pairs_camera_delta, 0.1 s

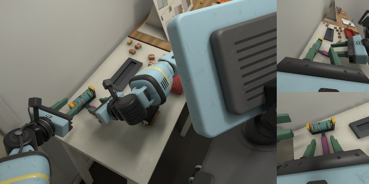R -152 51 759, -64 0 77, 61 -61 50, 48. L -223 41 686, 32 -45 83, 93 31 -19, 42. Base. Camera 705, 5 -61 -79

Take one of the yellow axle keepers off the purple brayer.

R: position x=-1 y=+2 z=+0 rotation rx=-0.3 ry=+0.1 rz=-0.1 | L: position x=-1 y=-2 z=+10 rotation rx=-6.4 ry=+0.3 rz=+6.9 | base forward=+0 left=+0 turn_left=+0.0
